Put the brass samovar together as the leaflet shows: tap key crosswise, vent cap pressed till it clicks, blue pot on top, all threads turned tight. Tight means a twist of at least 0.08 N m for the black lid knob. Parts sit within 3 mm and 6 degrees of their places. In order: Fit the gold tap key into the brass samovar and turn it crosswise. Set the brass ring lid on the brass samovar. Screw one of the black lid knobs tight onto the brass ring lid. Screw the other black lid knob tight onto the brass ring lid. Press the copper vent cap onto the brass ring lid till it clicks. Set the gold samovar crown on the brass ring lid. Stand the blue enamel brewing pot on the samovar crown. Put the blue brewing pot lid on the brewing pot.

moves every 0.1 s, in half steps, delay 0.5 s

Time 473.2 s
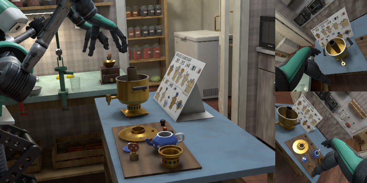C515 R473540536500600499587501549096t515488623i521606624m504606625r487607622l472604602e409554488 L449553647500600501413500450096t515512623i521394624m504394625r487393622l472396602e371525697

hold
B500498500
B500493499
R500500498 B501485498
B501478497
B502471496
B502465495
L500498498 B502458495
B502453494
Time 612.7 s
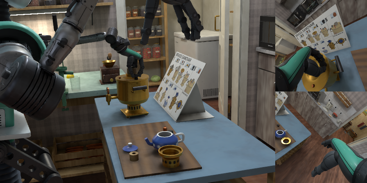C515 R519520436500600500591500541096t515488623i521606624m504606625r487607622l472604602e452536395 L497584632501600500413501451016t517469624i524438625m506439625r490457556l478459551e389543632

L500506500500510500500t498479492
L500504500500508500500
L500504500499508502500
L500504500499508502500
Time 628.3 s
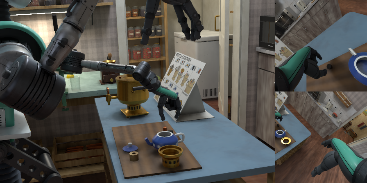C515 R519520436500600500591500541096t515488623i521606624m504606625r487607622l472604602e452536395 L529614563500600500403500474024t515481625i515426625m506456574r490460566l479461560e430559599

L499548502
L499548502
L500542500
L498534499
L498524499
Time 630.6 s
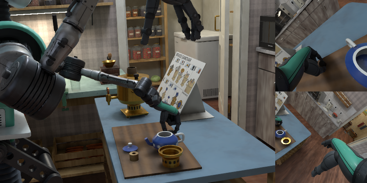C515 R519520436500600500591500541096t515488623i521606624m504606625r487607622l472604602e452536395 L529629563500600500403500474009t515469625i515433626m506457574r490460566l479461560e429565594

Lm500500497r500500497l501499498
Lm500500497r500500497l500500498
L500496500
L500480500m500500497r500500497l500500498e502486510
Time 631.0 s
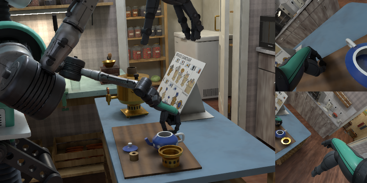C515 R519520436500600500591500541096t515488623i521606624m504606625r487607622l472604602e452536395 L529630563500600500403500474008t515468624i515433625m506456572r490460564l479461558e429565594

L500460504
L491442525
L479434548m500500497r500499498l500499498
L471432568
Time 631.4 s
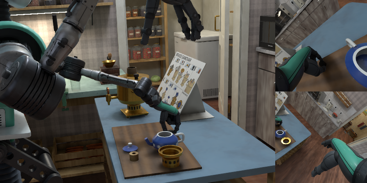C515 R519520436500600500591500541096t515488623i521606624m504606625r487607622l472604602e452536395 L529629563500600500403500474008t515468624i515433625m506456568r490460561l479460555e429565594

L467430580
L465430583m500499499r499499499l500499499e455466564
L465430583e455464560
L465430583500498500500e452466554
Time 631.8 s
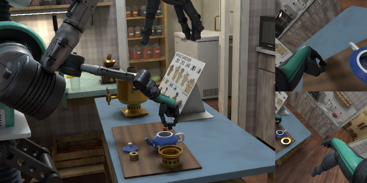C515 R519520436500600500591500541096t515488623i521606624m504606625r487607622l472604602e453536395 L527619568500600500403500474008t515468624i515433625m506456565r490460558l479460553e427561601

L465430583r500498499e453468547
L465430583
L464432585
L465432583
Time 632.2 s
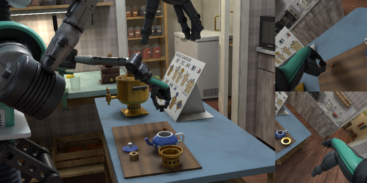C515 R519520436500600500591500541096t515488623i521606624m504606625r487607622l472604602e453536395 L520604585500600500403500474009t515468624i515434625m506455563r490458557l478458551e418554615

L465430583
L464430583500498500500
L464434583
L464438585e461470518
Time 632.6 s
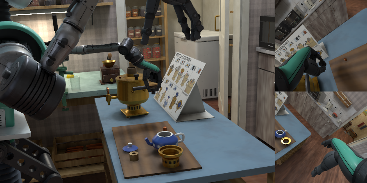C515 R519520436500600500591500541096t515488623i521606624m504606625r487607622l472604602e453537395 L512590603500600500404500473009t515468624i515434625m506455563r490457556l478458551e407548624

L463444589e465470515
L460452594499498502500
L459462596
L457474599500498500500
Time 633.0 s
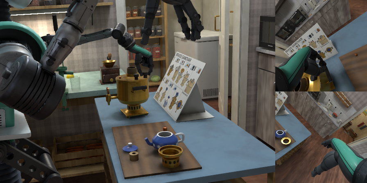C515 R519520436500600500591500541096t515488623i521606624m504606625r487607622l472604602e453536395 L505576620501600500404501472009t515468624i515433625m506455563r490457556l478458551e398543629

L458490598
L461514588
L468532574
L479542550502498501500
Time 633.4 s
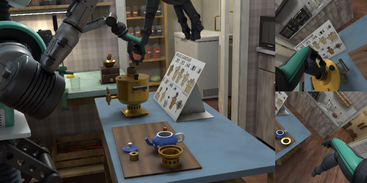C515 R519520436500600500591500541096t515488623i521606624m504606625r487607622l472604602e452536395 L497565640500600499404500471009t515468624i515433625m506455563r490457556l478458551e391538632

L488538528
L494522511
hold
L500500500
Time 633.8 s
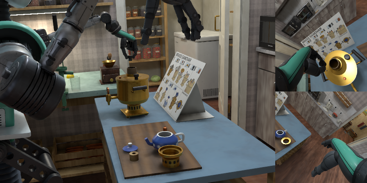C515 R519520436500600500591500541096t515488623i521606624m504606625r487607622l472604602e452536395 L489567659500600499404500471009t515468624i515433625m506455563r490457556l478458551e385538633

hold
hold
hold
hold
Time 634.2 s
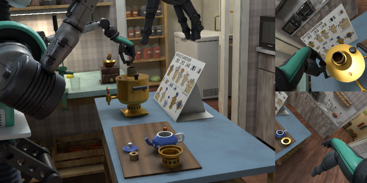C515 R519520436500600500591500541096t515488623i521606624m504606625r487607622l472604602e452536395 L487572663500600500405500470009t515468624i515433625m506455563r490457556l478458551e384540633

L499510497
L499522497
L498530499
L498530499
L498526499e493500501
L498520499
L500508500
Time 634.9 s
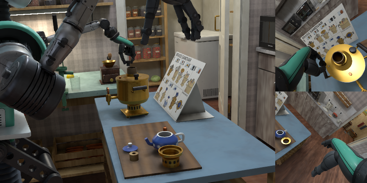C515 R519520436500600500591500541096t515488623i521606624m504606625r487607622l472604602e452536395 L487574662500600500405500470009t515468624i515433625m506455563r490457556l478458551e383541633

L500504500
hold
hold
hold
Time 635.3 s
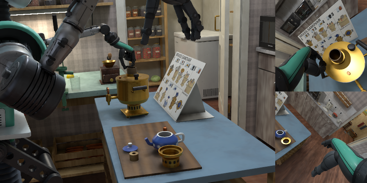C515 R519520436500600500591500541096t515488623i521606624m504606625r487607622l472604602e452536395 L487580662500600500405500470009t515468624i515433625m506455563r490457556l478458551e382541633

L500502500
L500504500
L500506500
L500506500
L500506500
L498506499
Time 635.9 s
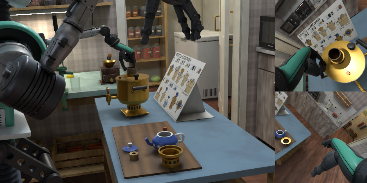C515 R519520436500600500591500541096t515488623i521606624m504606625r487607622l472604602e452536395 L487581662500600500405500470009t515468624i515433625m506455563r490457556l478458551e382541633

L498506499
L500504500
L500504500
L501506498
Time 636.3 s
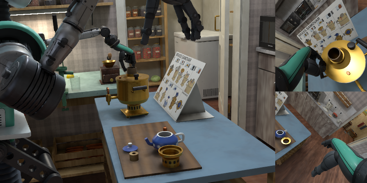C515 R519520436500600500591500541096t515488623i521606624m504606625r487607622l472604602e452536395 L487582662500600500405500470009t515468624i515433625m506455563r490457556l478458551e382542633

L500500500
hold
hold
hold
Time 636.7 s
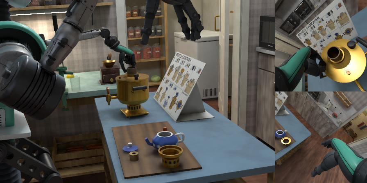C515 R519520436500600500591500541096t515488623i521606624m504606625r487607622l472604602e452536395 L487584662500600500405500470009t515468624i515434625m506455563r490457556l478458551e382542633

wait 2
Lt501491498
Lt500500499i500500499m500500502r500500501l500500501
Lt500505500i500495500m500500503r500501502l500501502
Lr500501503
Lt501503500i499497500m500500502l501501502
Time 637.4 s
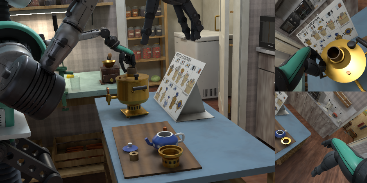C515 R519520436500600500591500541096t515488623i521606624m504606625r487607622l472604602e452536395 L487584662500600500405500470009t515469624i515434625m506455563r490457556l478458551e382542633

L500498500i499499500m500500502r500500502l501500502
Lt502500500
Lt501498500i500502500m500500502r500500501
Lt501493499i501507499r500500501l500500501
Lt500488498i501512498
Lt500488498i502513498m500500501
